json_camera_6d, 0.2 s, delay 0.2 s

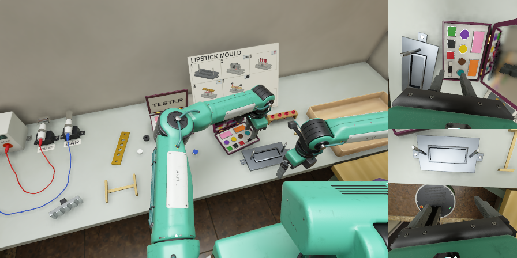R 355 140 865, 0 60 80, 89 -37 28, 110. L 242 12 1028, 0 60 80, -34 -75 57, 40. Base. Camera 886, 0 -61 -80
{"right": {"position": [0.355, 0.140, 0.865], "rotation": [-0.460, -0.709, 0.535, 0.888, -0.365, 0.279], "gripper": 0.110}, "left": {"position": [0.242, 0.012, 1.028], "rotation": [-0.940, 0.273, -0.206, -0.342, -0.748, 0.568], "gripper": 0.040}, "base": [0.000, 0.000, 0.000]}

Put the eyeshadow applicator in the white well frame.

{"right": {"position": [0.355, 0.140, 0.865], "rotation": [-0.460, -0.709, 0.535, 0.888, -0.365, 0.279], "gripper": 0.110}, "left": {"position": [0.195, -0.040, 0.997], "rotation": [-0.989, -0.119, 0.092, 0.150, -0.787, 0.598], "gripper": 0.040}, "base": [0.000, 0.000, 0.000]}
